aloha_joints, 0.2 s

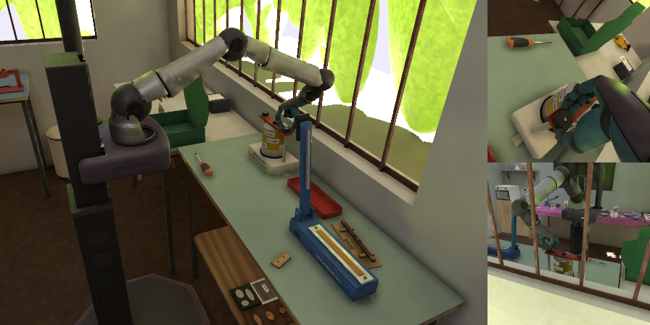R joints 0 65 -12 47 40 94 -134, 635 36 201, 1 0 -100, -49 87 0, 31, tips 15 24 124, 24 70 126, 6 70 125, -10 40 66, -22 39 60. Torso joints 774. Base. Camera -115 -1079 803, 39 77 -50, 90 -44 3
[0.003, 1.139, -0.217, 0.816, 0.701, 1.633, -2.335, 0.32, 0.015, 0.024, 0.124, 0.024, 0.070, 0.126, 0.006, 0.070, 0.125, -0.010, 0.040, 0.066, -0.022, 0.039, 0.060, 0.774, 0.000, 0.000, 0.000]

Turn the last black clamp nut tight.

[0.002, 1.136, -0.219, 0.824, 0.705, 1.623, -2.322, 0.22, 0.015, 0.029, 0.124, 0.024, 0.064, 0.126, 0.006, 0.065, 0.125, -0.010, 0.040, 0.066, -0.021, 0.039, 0.060, 0.774, 0.000, 0.000, 0.000]
